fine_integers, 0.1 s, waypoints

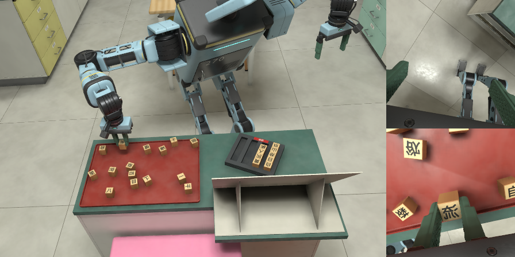R 303 -557 83, -1 0 -100, -43 -90 0, 25. L 413 312 282, 0 0 -100, 0 -100 0, 110. Base. Camera 1286 -592 1056, -67 23 -71, 40 91 -8
30257,-55659,8305,-30622,7006,148,2502,41302,31162,28172,-31413,-20,-18,11000,0,0,0

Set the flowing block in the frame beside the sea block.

30995,-54079,8802,-30571,7138,258,2,41326,31184,28153,-31411,-24,-14,11000,-5,22,1
